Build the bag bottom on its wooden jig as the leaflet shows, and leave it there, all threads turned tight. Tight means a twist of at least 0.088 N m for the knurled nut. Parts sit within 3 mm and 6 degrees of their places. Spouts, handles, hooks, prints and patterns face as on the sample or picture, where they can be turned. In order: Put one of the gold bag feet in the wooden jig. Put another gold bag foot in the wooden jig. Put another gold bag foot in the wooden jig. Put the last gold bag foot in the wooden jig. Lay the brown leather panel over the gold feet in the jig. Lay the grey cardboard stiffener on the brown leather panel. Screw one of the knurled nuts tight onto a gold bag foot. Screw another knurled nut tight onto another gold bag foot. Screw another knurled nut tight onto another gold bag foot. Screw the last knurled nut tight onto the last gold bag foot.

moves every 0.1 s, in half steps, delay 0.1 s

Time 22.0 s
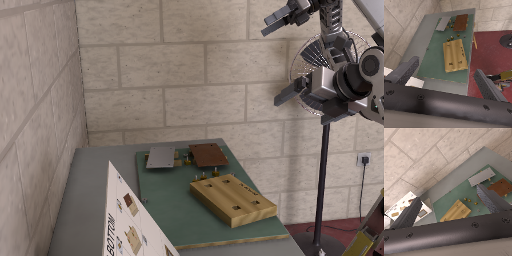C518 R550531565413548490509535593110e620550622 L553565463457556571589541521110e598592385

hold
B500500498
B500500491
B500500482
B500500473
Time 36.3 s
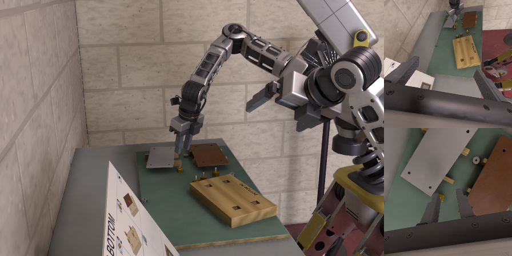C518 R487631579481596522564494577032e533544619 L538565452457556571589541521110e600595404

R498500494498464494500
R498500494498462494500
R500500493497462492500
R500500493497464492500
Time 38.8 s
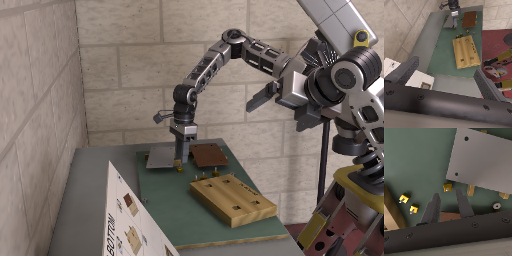C518 R487638573492600496457500590032e534549623 L538565452457556571589541521110e600595404

R501522502500504500500
R500522500
R500520500
R500518500
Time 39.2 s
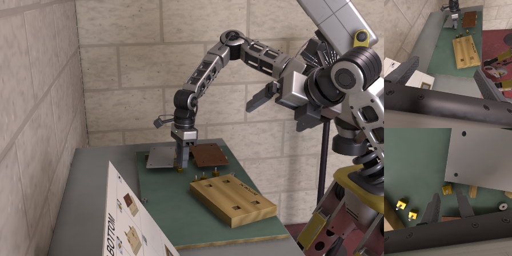C518 R487642573492600496461500592032e532550622 L538565452457556571589541521110e600595404

R500512500
hold
hold
R500498500500500500468
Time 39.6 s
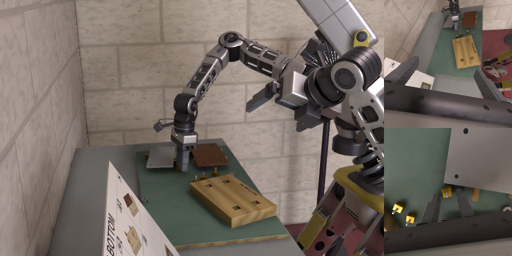C518 R487645573492600496461500592032e531551621 L538565452457556571589541521110e600595404

hold
hold
hold
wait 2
R500484500
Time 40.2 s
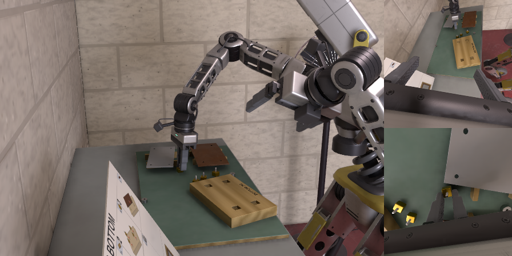C518 R487645573492600496461500592017e532551621 L538565452457556571589541521110e600595404

R500464500
R502436499
R500412500
R500402500e526470516
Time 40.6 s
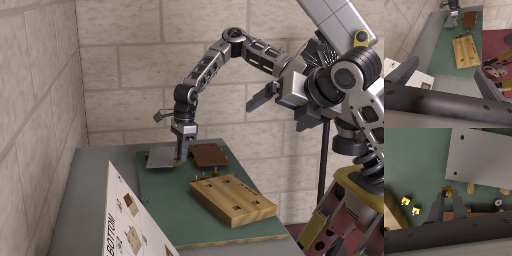C518 R487634573492600496462500592017e534548623 L538565452457556571589541521110e600595404

R500406500e524474513
R500428500e518478505
R500454500e511486502
R500478500
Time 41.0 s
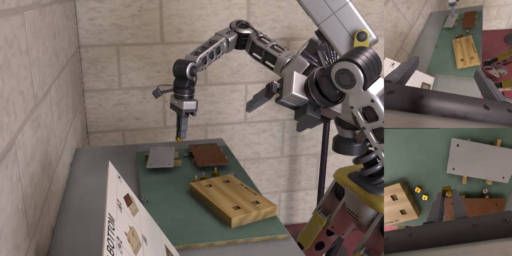C518 R487616573492600496461500592017e539542625 L538565452457556571589541521110e600595404

hold
hold
hold
R514500500493502505500
R530502498486502508500
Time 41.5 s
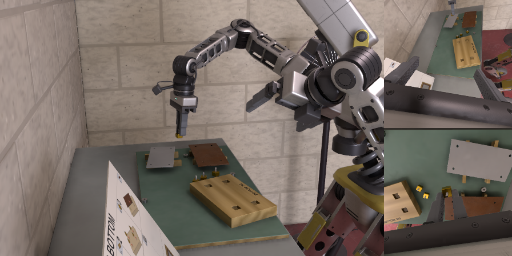C518 R487615573492600496461500592017e540541626 L538565452457556571589541521110e600595404

R549502497478502511500
R562502498470502514500
R568502496468502513500
R567502494468502513500
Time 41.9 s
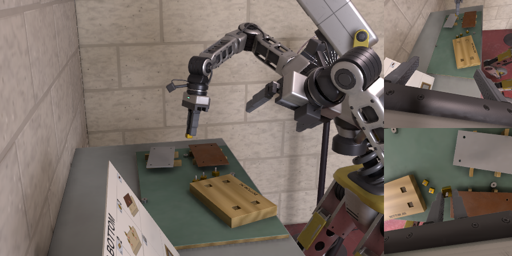C518 R497615573483597481463512592017e550546638 L538565452457556571589541521110e600595404

R555502495474502511500
R539500497481502508500
R520500498
hold
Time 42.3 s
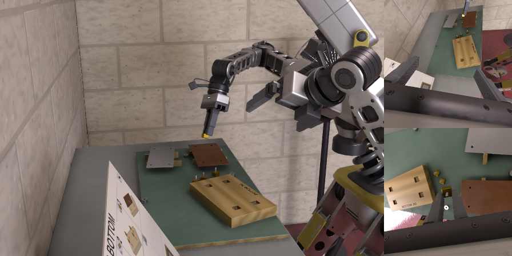C518 R509615572474589462462527589017e564565651 L538565452457556571589541521110e600595404

hold
hold
hold
hold
R500500503498502501500
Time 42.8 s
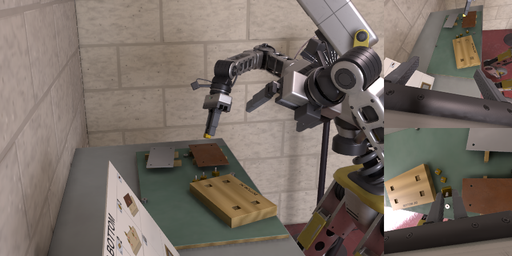C518 R510615571475589462462527589017e565566652 L538565452457556571589541521110e600595404

R500500507
R501502512500504500500
R499502513502506499500
R499502513500506500500
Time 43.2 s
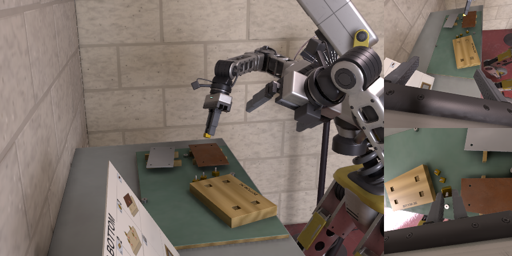C518 R510615573473589462464527589017e566568653 L538565452457556571589541521110e600595404

R501502512500508500500
R502504510500508500500
R503506508500506500500
R503506505500506500500
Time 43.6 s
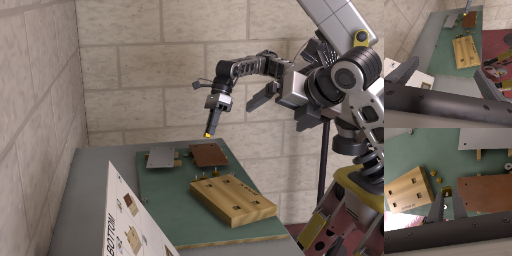C518 R510616575472589464469527591017e568573653 L538565452457556571589541521110e600595404

R503504500
R502504499500502500500e498500501
R502504496500502500500e496494498
R503504490
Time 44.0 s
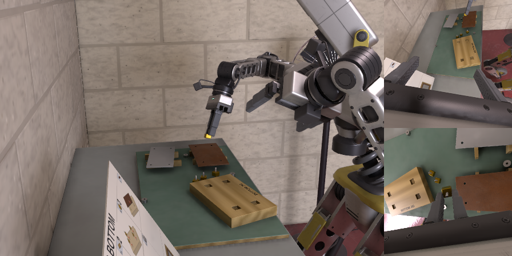C518 R511617576470589465472527592017e569574654 L538565452457556571589541521110e600595404

R505504479
R506504474500496500500e486398483
R505502472500494500500e483386475 Le494504502
R503496473500496500500
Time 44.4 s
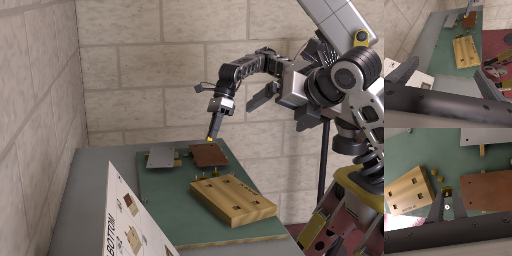C518 R512618572471589464471527592017e566566652 L538565452457556571589541521110e601595404

R504498470500494500500e476462480
R504498470500492500500
R504496475500492500500
R504494478498494501500
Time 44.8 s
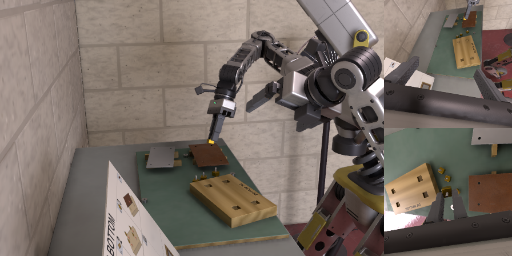C518 R512618566473589464467527590017e561552647 L538565452457556571589541521110e600595404

R505496482498494501500
R502498486
R500498490500498500500
R501498494500498500500
